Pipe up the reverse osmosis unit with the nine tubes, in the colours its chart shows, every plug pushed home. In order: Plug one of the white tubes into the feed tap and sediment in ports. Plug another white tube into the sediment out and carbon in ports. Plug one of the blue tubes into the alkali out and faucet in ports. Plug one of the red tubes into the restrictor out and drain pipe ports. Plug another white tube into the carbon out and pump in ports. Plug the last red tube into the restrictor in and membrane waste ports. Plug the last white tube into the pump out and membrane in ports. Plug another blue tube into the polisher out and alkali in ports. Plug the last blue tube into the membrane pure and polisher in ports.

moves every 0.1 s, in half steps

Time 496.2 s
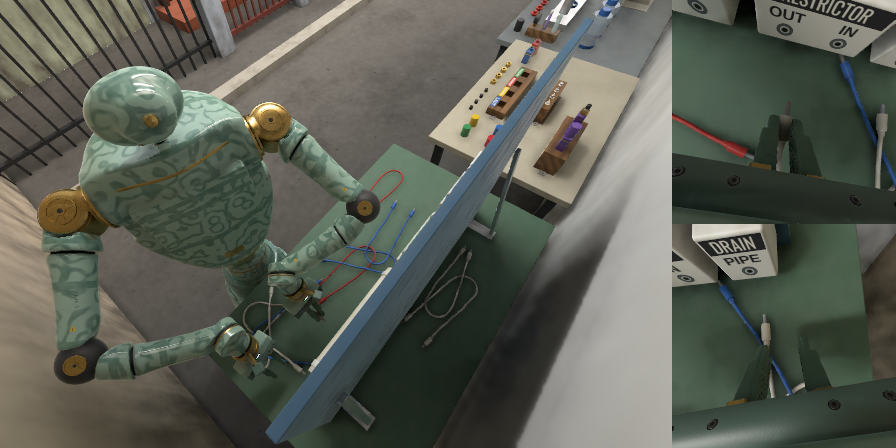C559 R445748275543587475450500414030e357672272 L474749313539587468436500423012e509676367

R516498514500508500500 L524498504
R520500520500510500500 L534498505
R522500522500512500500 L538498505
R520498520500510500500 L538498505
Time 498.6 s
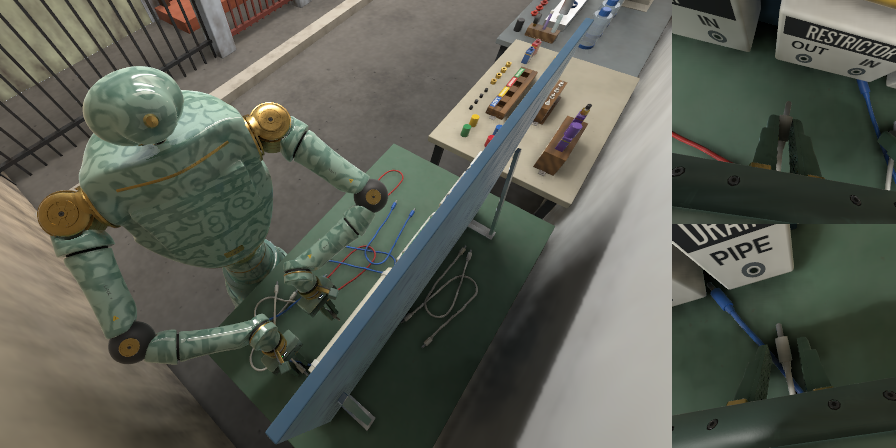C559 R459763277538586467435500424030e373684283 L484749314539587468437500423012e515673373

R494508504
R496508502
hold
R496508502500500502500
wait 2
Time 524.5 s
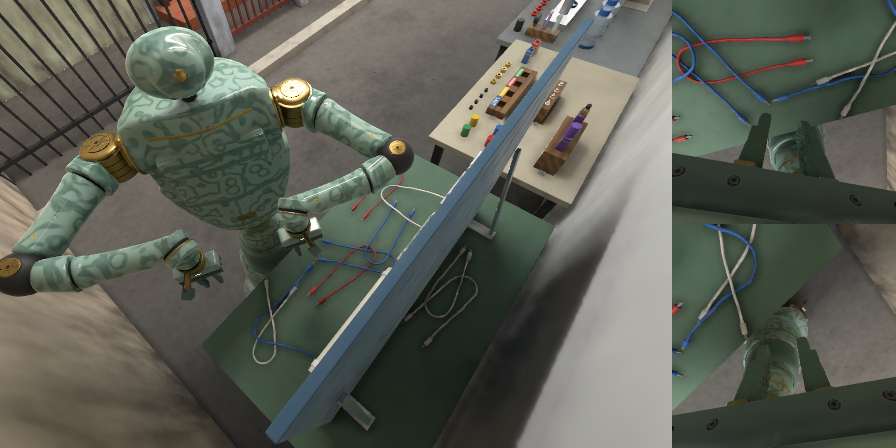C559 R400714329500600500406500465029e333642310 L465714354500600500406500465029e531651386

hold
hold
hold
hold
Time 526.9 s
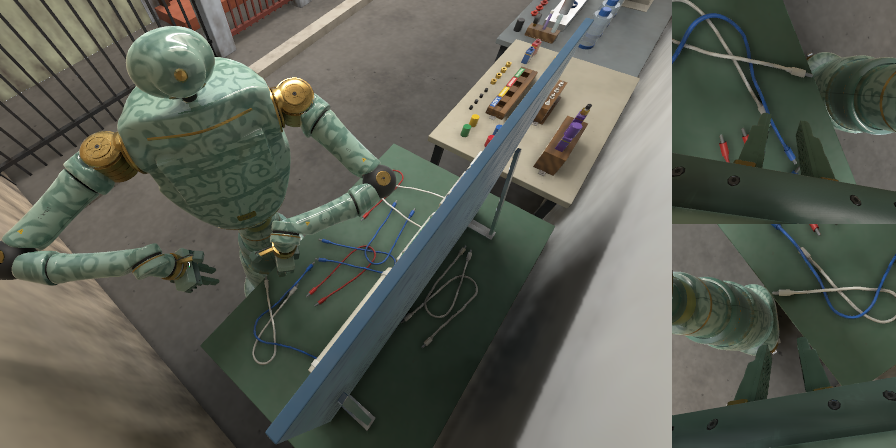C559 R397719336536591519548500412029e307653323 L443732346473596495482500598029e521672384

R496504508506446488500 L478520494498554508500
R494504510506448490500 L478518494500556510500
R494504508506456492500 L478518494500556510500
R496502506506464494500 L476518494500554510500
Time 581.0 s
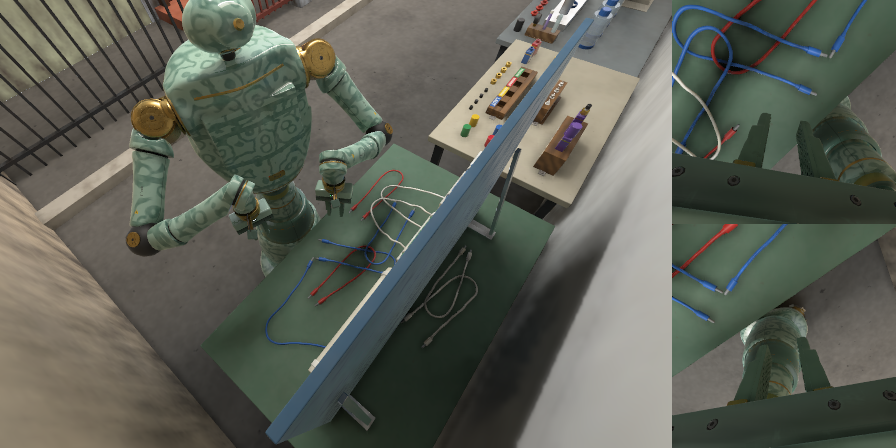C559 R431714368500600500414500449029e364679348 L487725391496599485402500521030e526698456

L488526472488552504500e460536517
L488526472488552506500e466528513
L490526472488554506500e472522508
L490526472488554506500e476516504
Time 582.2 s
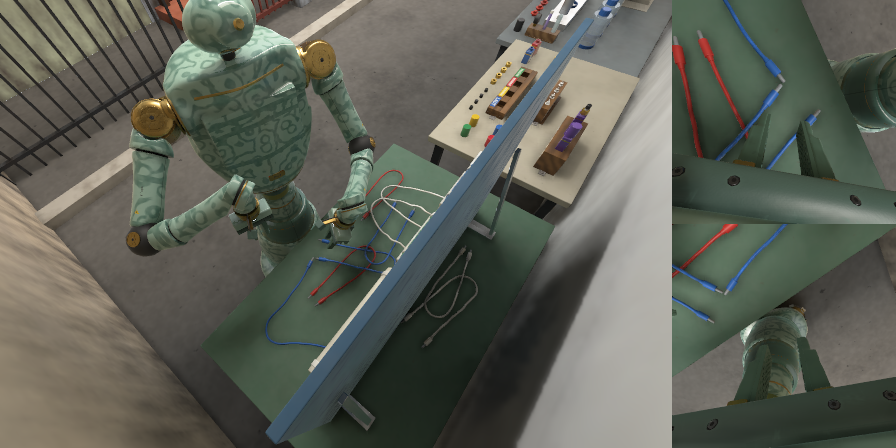C559 R430714368500600500414500449029e364679348 L479742373459591494483499599030e512705448

L490524474498550512500e479484446
L492522478498546510500
L492518482498538508500
L494512488500528506500
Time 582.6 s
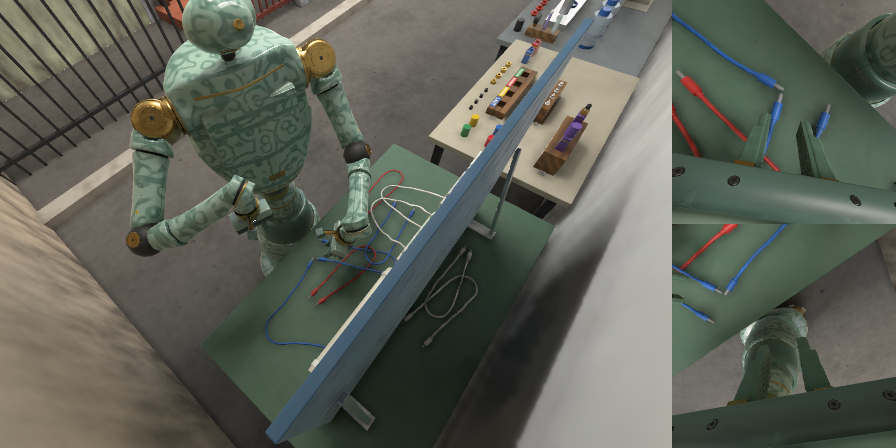C559 R431714368500600500414500449029e364679348 L478747368452587508517500599030e507701436

L496506492500518504500
hold
L500500500
hold
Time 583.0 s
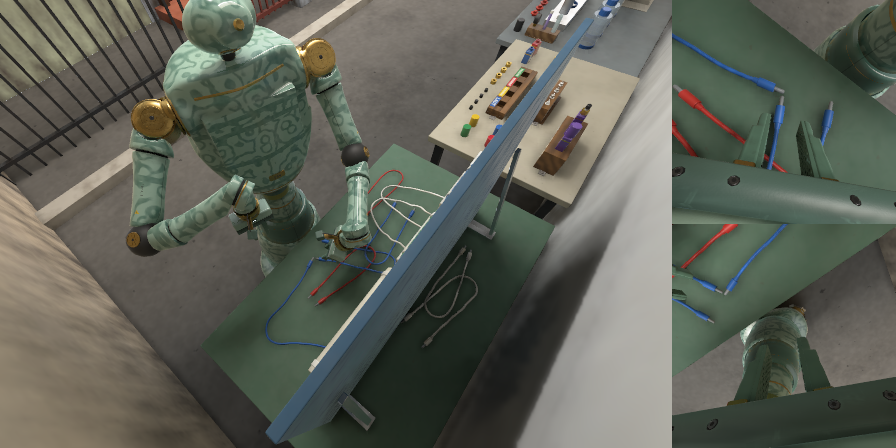C559 R431714368500600500414500449029e364679348 L477748367451586513525500597030e506699433

hold
L496512498
L490528498500498500500
L484546500500496498500
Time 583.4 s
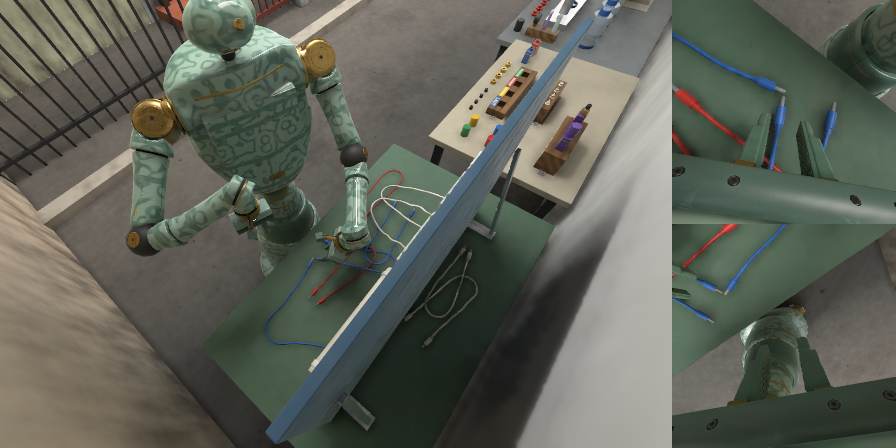C559 R431714368500600500414500449029e364679348 L476751366451586512524500597030e504699432

L484558502500496498500
L486556502
L490542502
L496524500
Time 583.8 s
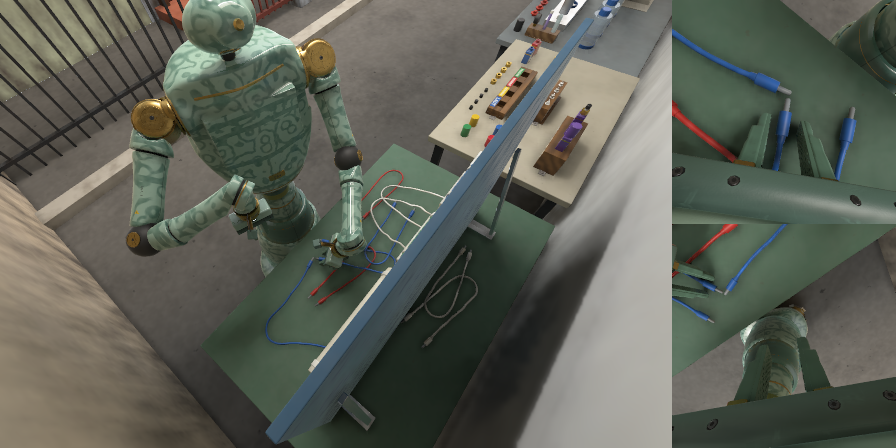C559 R430714368500600500414500449029e364679348 L473762367451586512523500597030e500701432

L500512500
L500510502
hold
hold
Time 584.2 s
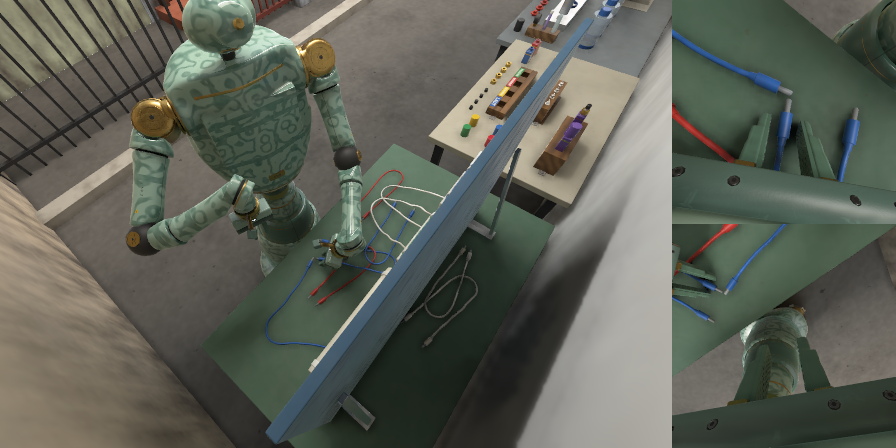C559 R430714368500600500414500449029e364679348 L473762366451586511523501597029e500701432

hold
L500506502
L500500502502498498470
hold
hold
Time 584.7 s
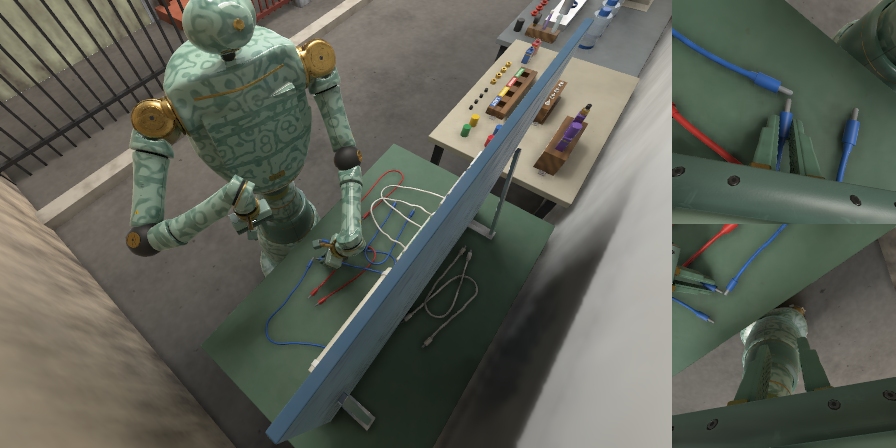C559 R431714368500600500414500449029e364679348 L473762366452587511522500598012e500701432

hold
L500498500
L502490500
L502476500500498500500
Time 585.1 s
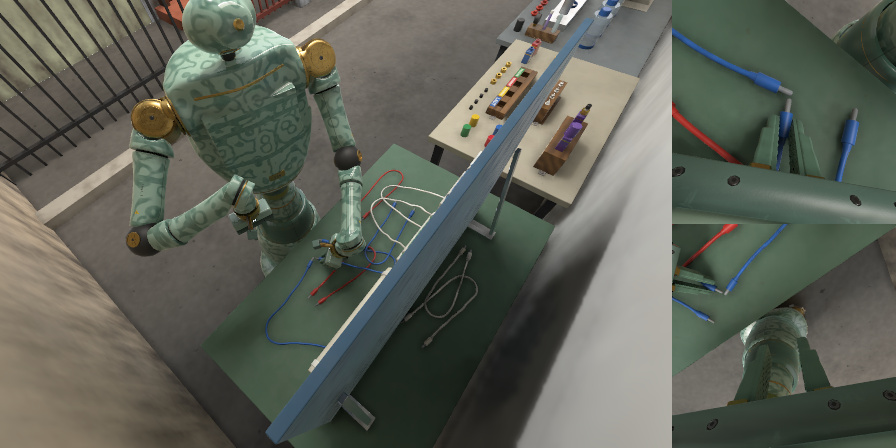C559 R430714368500600500414500449029e364679348 L473762366452587511522500598012e500701432

L504454498500492500500
L508434496500486502500
L516412494500476502500
L524396492500464500500
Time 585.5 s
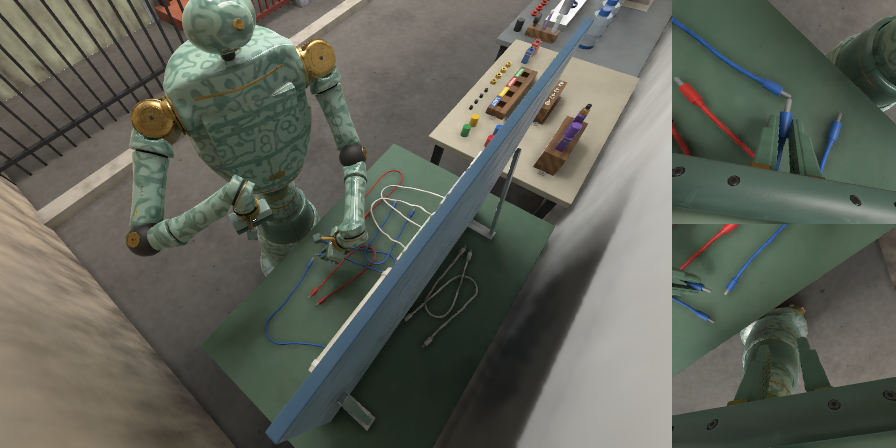C559 R430714368500600500414500449029e364679348 L475748366451587505511500599012e506701436

L530388490500456500500
L532384487500450502500e548482517
L532384485500446502500e546476511
L532390487502446500500e548472507
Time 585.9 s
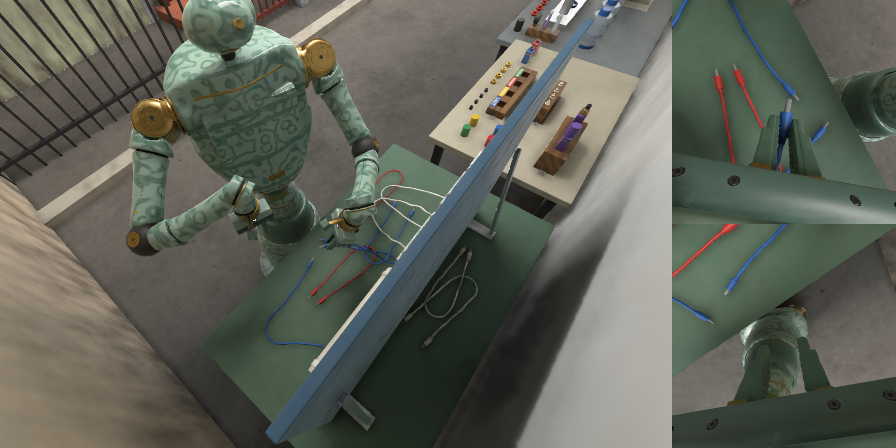C559 R431714368500600500414500449029e364679348 L482724363452587487475501597012e516698440

L532398487502448500500e546468501
L530402488500450502500e542464497
L528406488500450502500e538460495
L526408488500452500500e538456491
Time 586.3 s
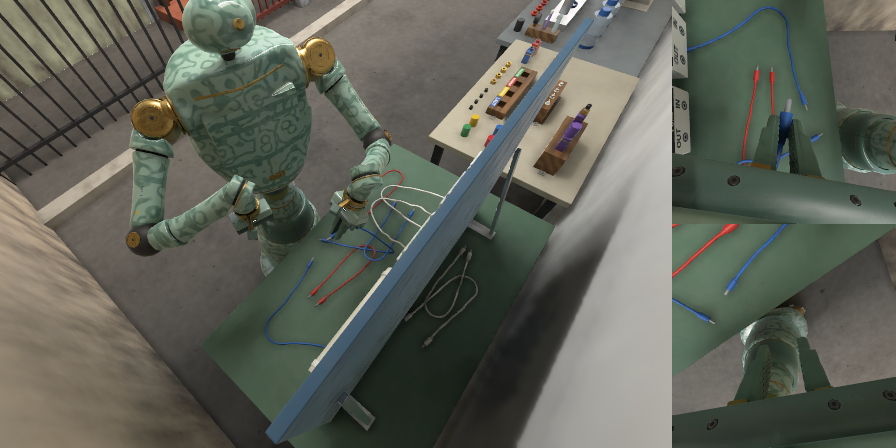C559 R431714368500600500414500449029e364679348 L488704361460587471441500581012e525690440

L526410488500452500500e536452485
L526412490500450500500
L526410490500450500500
L528410490500452500500
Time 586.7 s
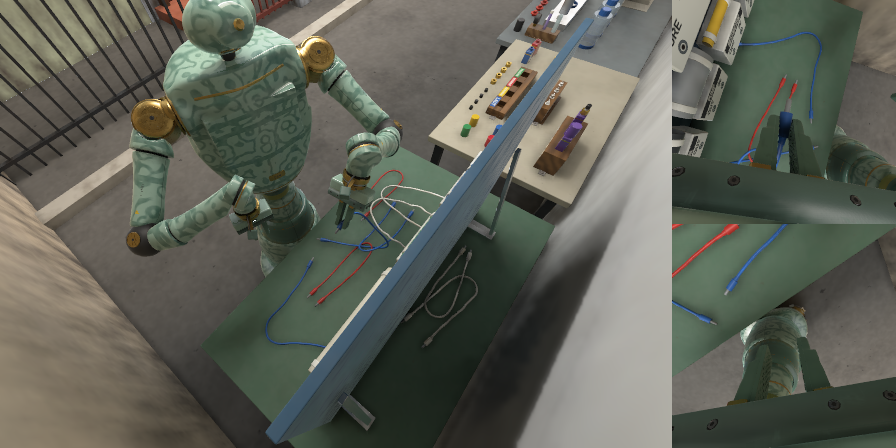C559 R431714368500600500414500449029e364679348 L494685359473587458416500554012e533678436

L526410490500452500500e526426478
L524410490500452500500e522422476
L524408492500452500500e520414478
L524410492500452500500
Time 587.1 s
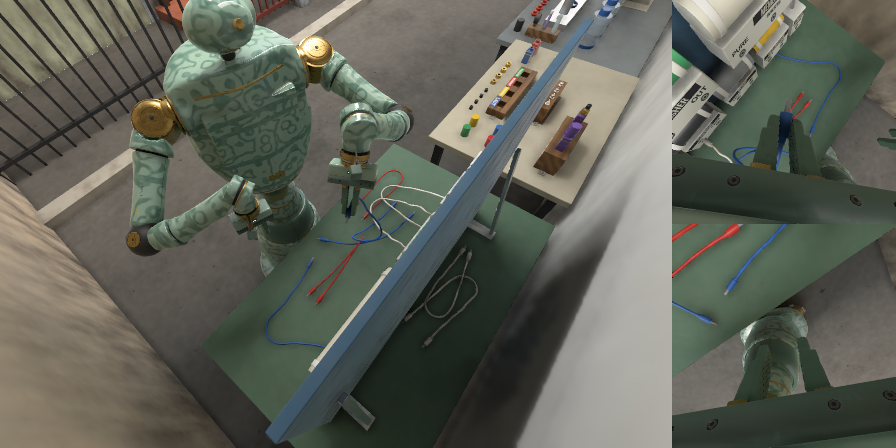C559 R430714368500600500414500449029e364679348 L499666356490587451402500521012e538661431

L524408492500452500500
L524408494500452500500
R506496502504502502500 L522408494500452500500
R516492504508506504500 L522410494500454500500e488402488
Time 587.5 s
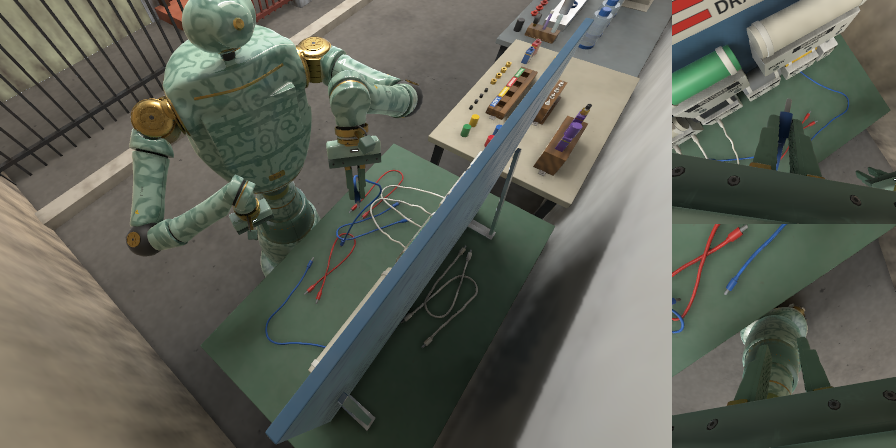C559 R431714368499600501414500450029e365678347 L505647355508587451401501485012e540638428

R532486507516512508500 L522412494498456502500e482406490
R550480509524516512500 L520418494498458500500e476410494
R568474513534522515500 L516434496500464500500e476424496
R576470513540526517500 L512452498500474500500e480446498
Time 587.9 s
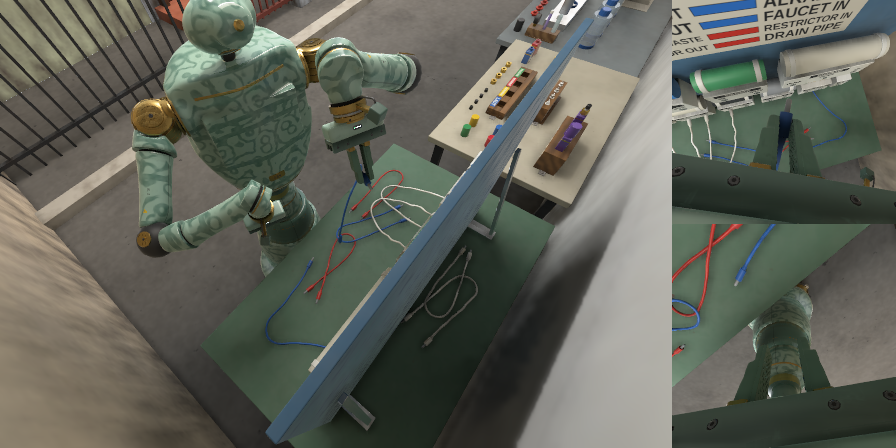C559 R441710370492598518408500460029e377674344 L509630353522587455410500456012e535620427

R574470513538524513500 L506470500500486500500e486466498
R564474513534520509500 L504488502500494500500e494490498
R546480509526516506500 L500494500500498500500
R530488506516510504500
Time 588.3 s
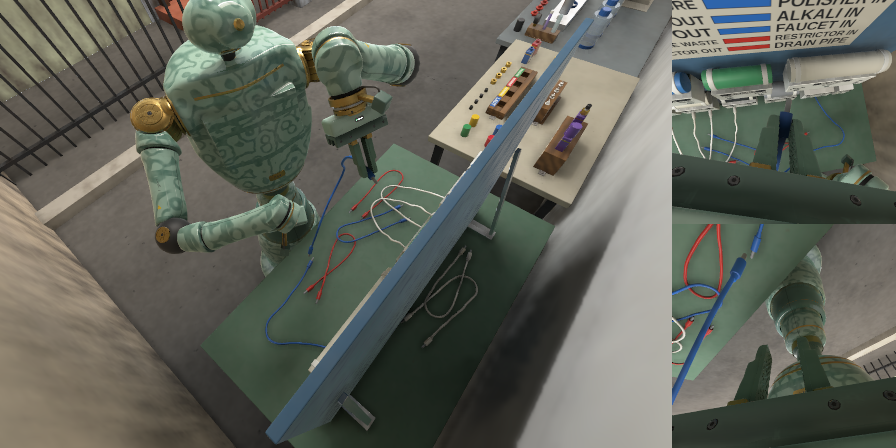C559 R455705372488589543403499475029e390669345 L510626353525587457414500449012e533616427

R514494504506506500500
R504498504502502498500
R498500502
R498500500
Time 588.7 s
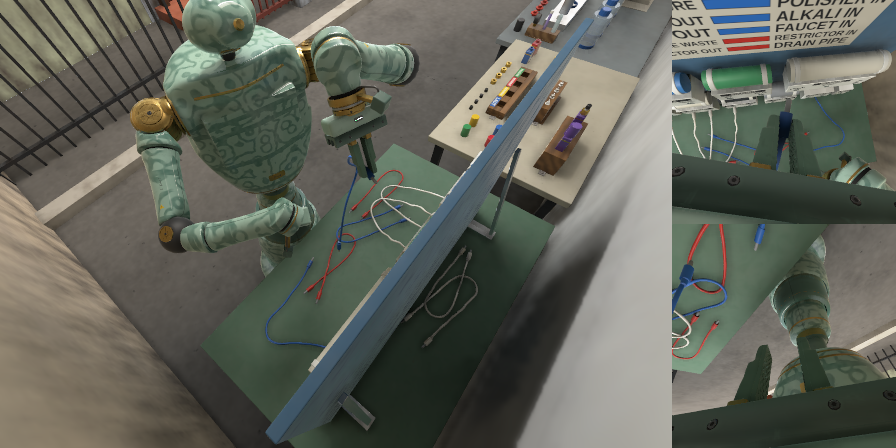C559 R457704372489588547403500477029e392669345 L510626353525587457414500449012e533616427

hold
hold
hold
L498498502
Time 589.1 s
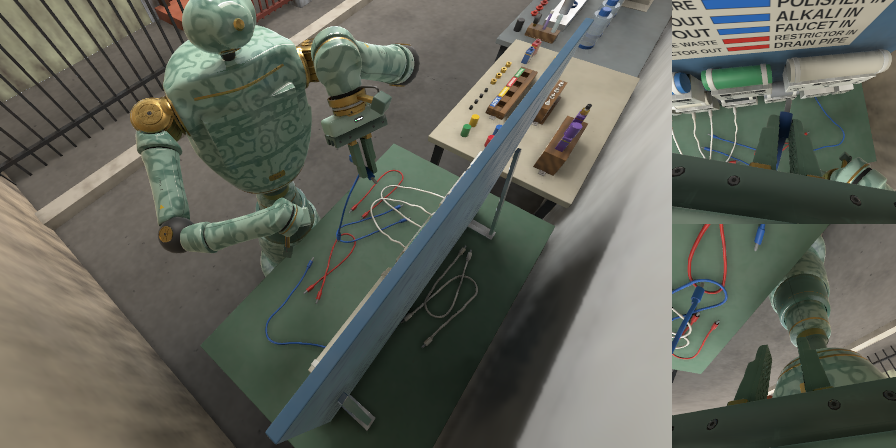C559 R457704372489588547403500477029e391669345 L510626353525587457414500450012e533616427

R498500500
hold
hold
hold
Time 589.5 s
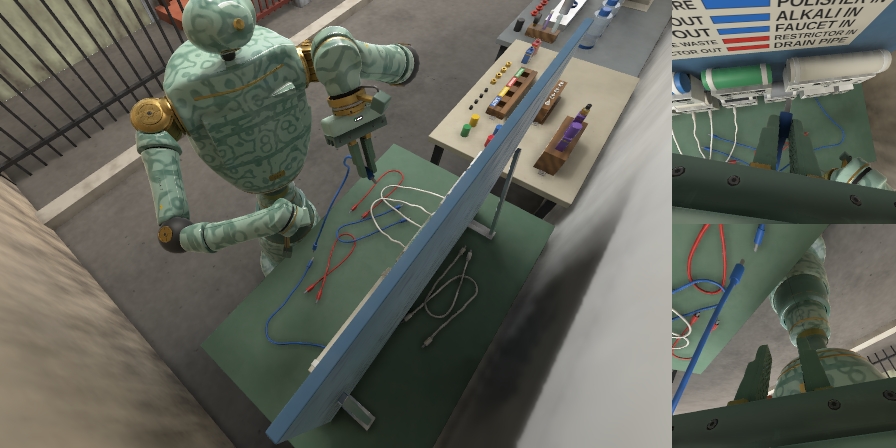C559 R456704372489588547403500477029e391669345 L510626353525587457414500450012e533616427

hold
hold
hold
hold
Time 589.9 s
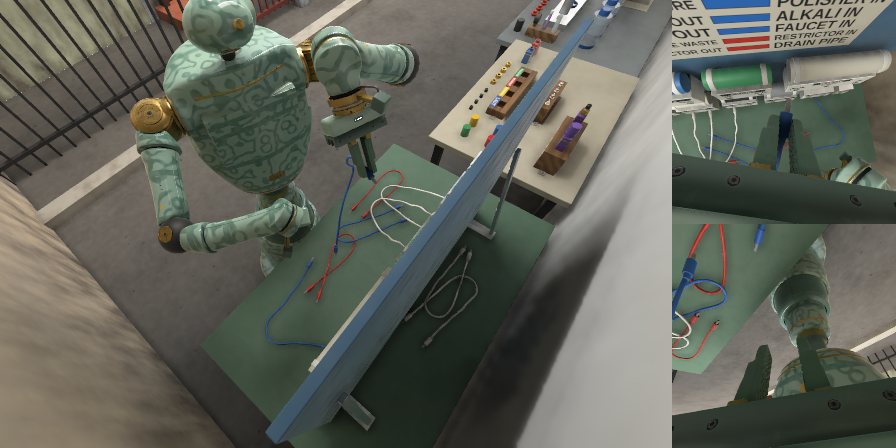C559 R456704372489588547403500477029e391669345 L510626353525587457414500450012e533616427

hold
hold
hold
hold
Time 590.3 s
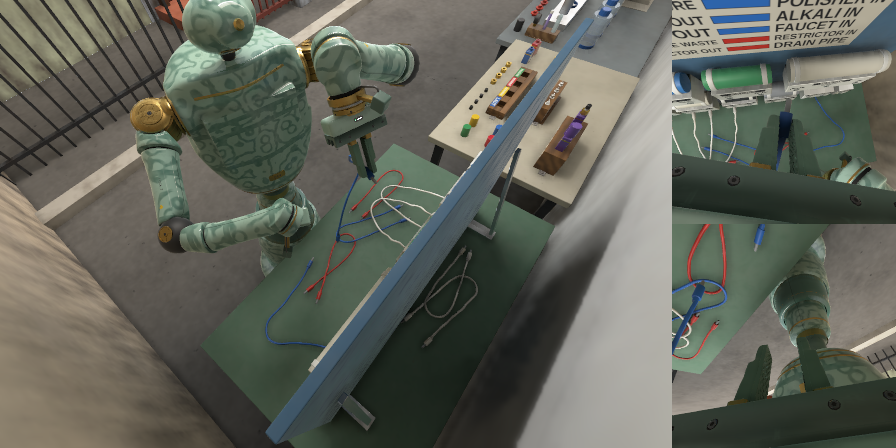C559 R456704372489588547403500477029e391669345 L510626353525587457414500450012e533616427

hold
hold
hold
hold
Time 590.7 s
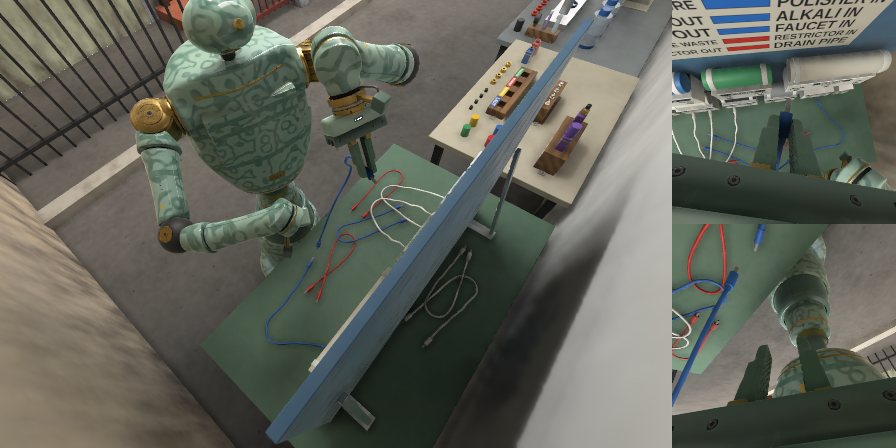C559 R456704372489588547403500477029e391669345 L510626353525587457414500450012e533616427

hold
hold
hold
hold
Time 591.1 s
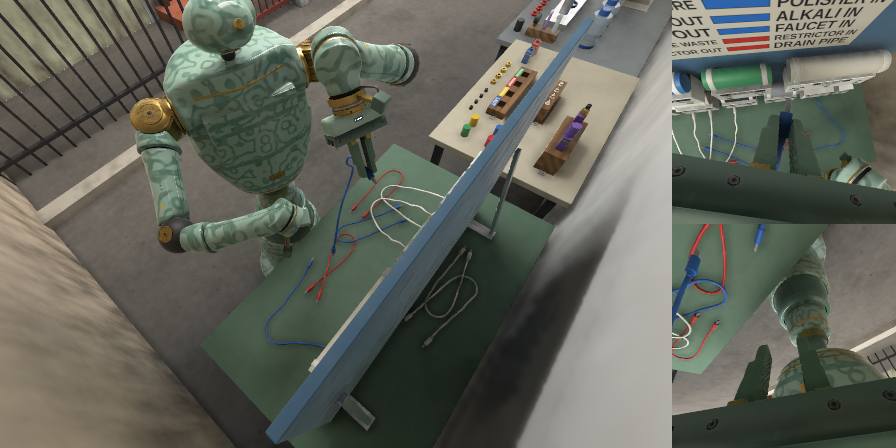C559 R456704372489588547403500477029e391669345 L510626353525587457414500450012e533616427

hold
hold
hold
hold
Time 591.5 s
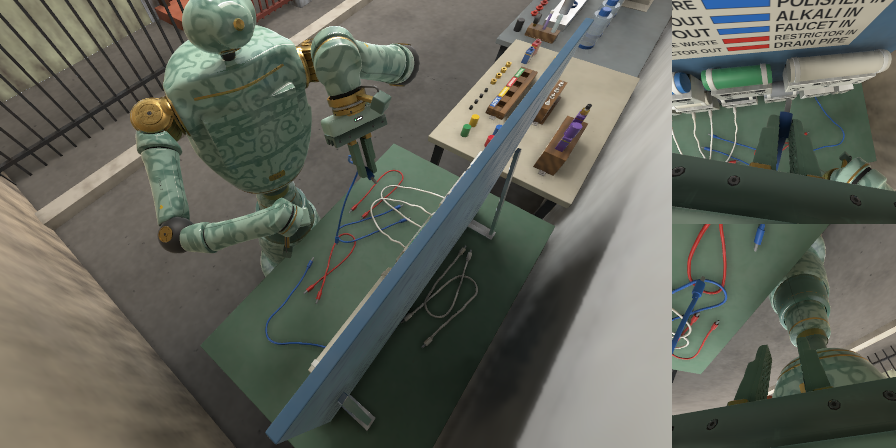C559 R456704372489588547403500477029e391669345 L510626353525587457414500450012e533616427

hold
hold
hold
hold
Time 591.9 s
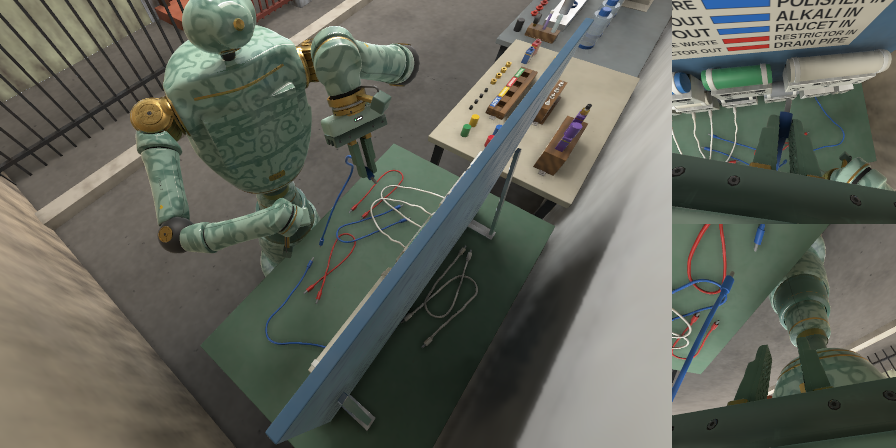C559 R456704372489588547403500477029e391669345 L510626353525587457414500450012e533616427

hold
hold
hold
hold
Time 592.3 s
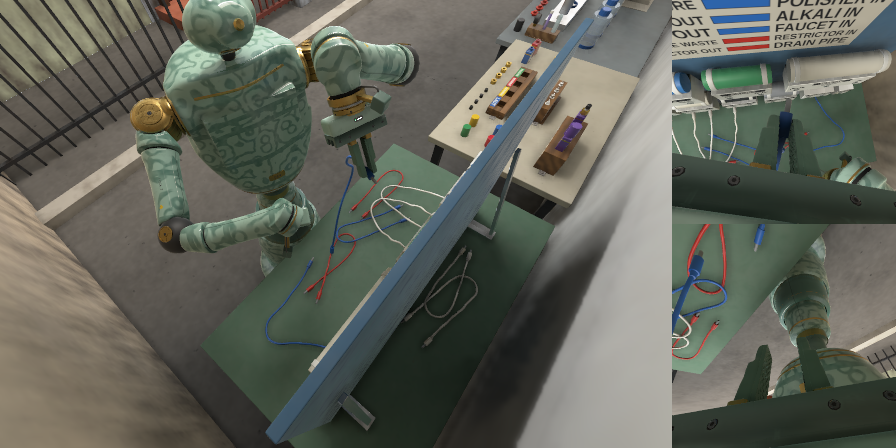C559 R456704372489588547403500477029e391669345 L510626353525587457414500450012e533616427

hold
hold
hold
hold
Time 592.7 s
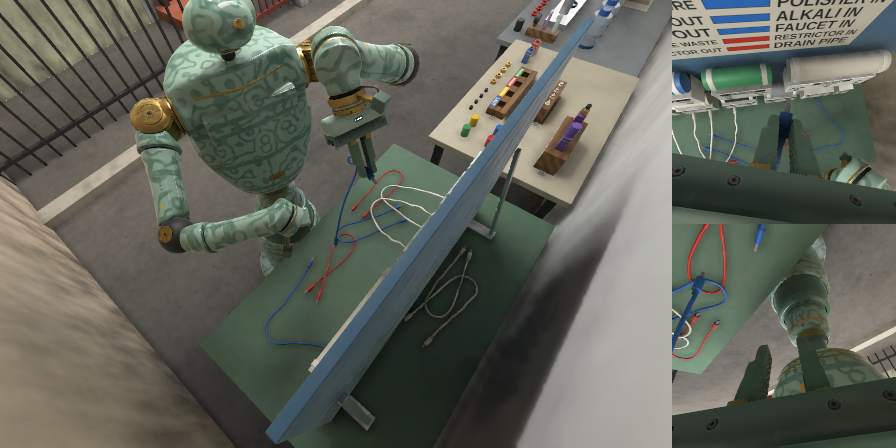C559 R456704372489588547403500477029e391669345 L510626353525587457414500450012e533616427

hold
hold
hold
hold
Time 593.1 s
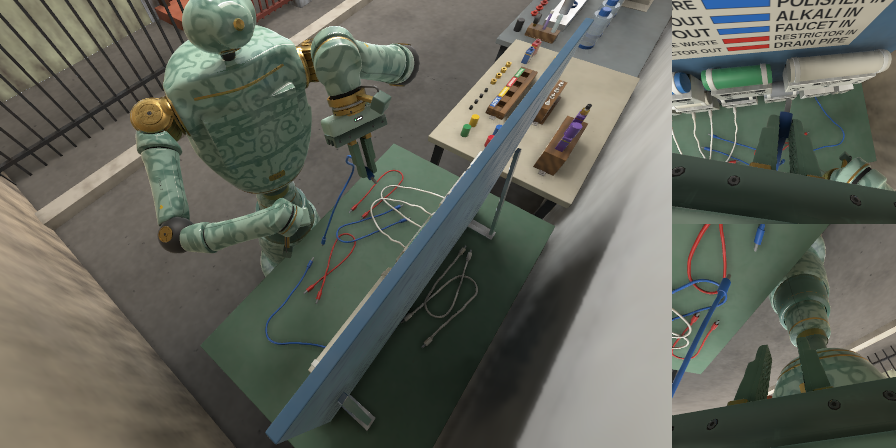C559 R456704372489588547403500477029e391669345 L510626353525587457414500450012e533616427

hold
hold
hold
hold
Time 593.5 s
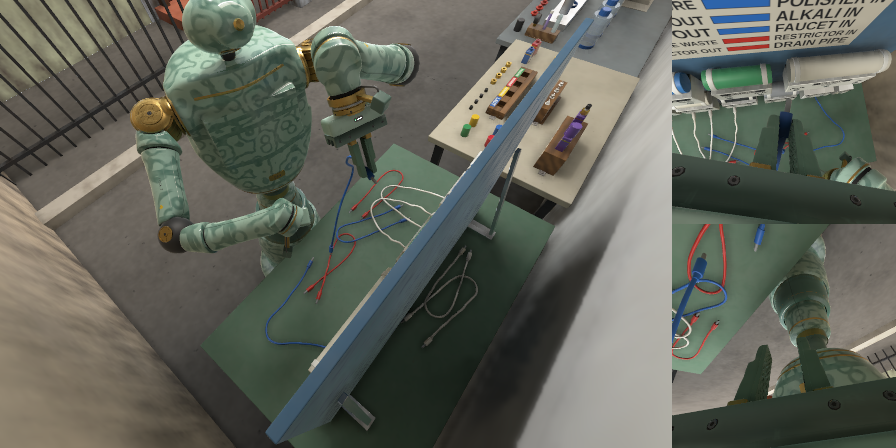C559 R456704372489588547403500477029e391669345 L510626353525587457414500450012e533616427

hold
hold
hold
hold
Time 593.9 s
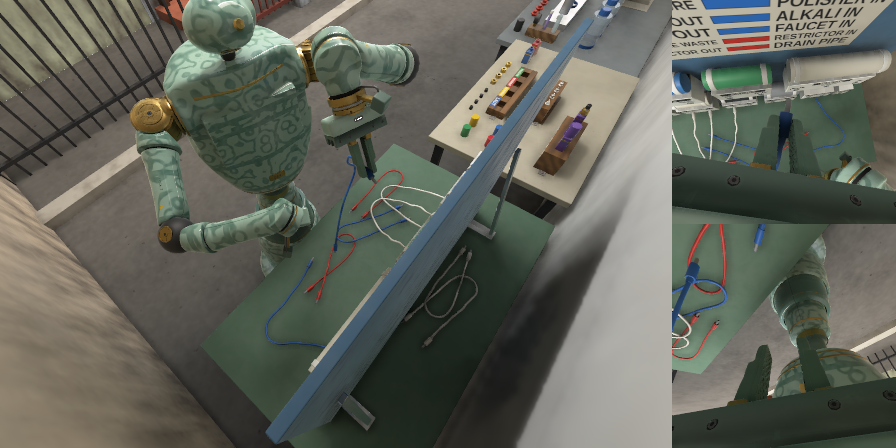C559 R456704372489588547403500477029e391669345 L510626353525587457414500450012e533616427

hold
hold
hold
hold
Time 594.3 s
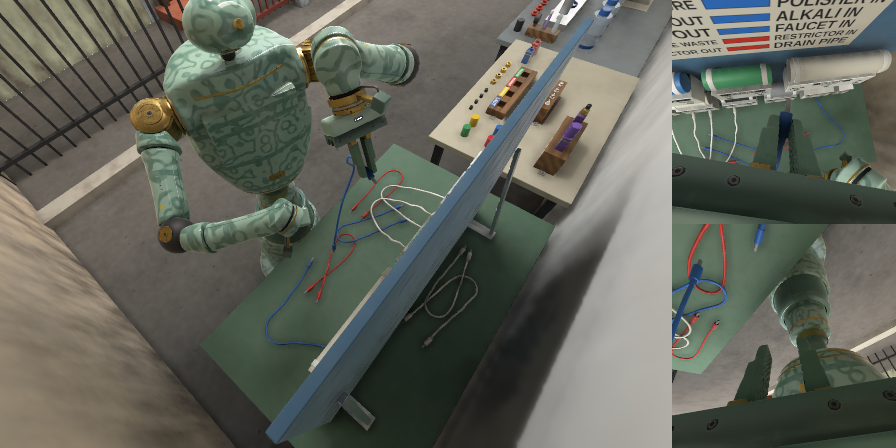C559 R456704372489588547403500477029e391669345 L510626353525587457414500450012e533616427

hold
hold
hold
hold
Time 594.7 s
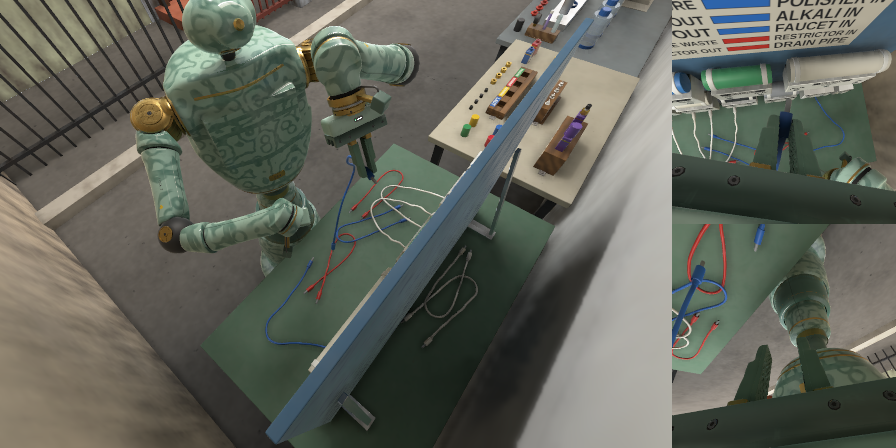C559 R456704372489588547403500477029e391669345 L510626353525587457414500450012e533616427

hold
hold
hold
hold
